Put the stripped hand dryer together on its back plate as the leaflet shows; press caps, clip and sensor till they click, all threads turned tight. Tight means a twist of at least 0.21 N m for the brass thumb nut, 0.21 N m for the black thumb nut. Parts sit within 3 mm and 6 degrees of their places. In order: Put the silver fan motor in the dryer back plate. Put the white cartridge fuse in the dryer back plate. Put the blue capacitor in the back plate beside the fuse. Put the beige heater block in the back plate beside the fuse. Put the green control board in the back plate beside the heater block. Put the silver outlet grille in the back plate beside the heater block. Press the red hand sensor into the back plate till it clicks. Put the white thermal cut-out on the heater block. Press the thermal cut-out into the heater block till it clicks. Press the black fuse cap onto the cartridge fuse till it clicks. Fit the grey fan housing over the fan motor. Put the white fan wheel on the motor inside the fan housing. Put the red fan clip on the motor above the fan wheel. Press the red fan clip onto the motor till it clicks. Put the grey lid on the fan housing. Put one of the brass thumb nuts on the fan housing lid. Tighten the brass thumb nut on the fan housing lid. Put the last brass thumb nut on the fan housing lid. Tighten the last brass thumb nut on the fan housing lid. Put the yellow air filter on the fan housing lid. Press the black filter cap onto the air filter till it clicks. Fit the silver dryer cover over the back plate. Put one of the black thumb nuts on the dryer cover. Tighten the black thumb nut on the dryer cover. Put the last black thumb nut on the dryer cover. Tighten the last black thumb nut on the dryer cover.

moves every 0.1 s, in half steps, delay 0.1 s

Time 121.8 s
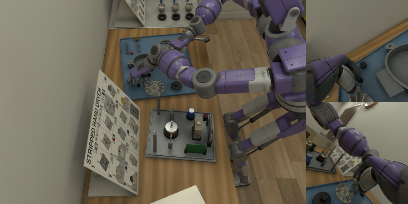C551 R522723493459582460442443442012t515534625i524560625m507560626r490540566e599679584 L481748484501600500598499518030t515475625i523431626m506431625r490460566e551691427

Lt500494500i500509500m500508500
Lt500494500i500506500m500511500
Lt500495500i500507500m500505500
Lt500495500m500504500
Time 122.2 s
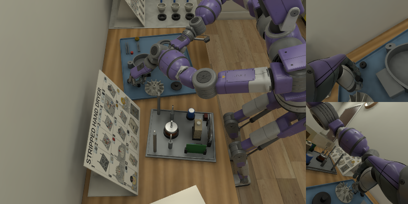C551 R522723493459582460442443442012t515534625i524560625m507560626r490540566e599679584 L481749484501600500598499518016t515470625i524438626m506439625r490460566e551691427

Lt500497500i500502500m500501500
Lt500496498i500503498m500503499r500500499
Lt501492497i499505498m500504498r500500497
Lt501489496i499506498m500505498
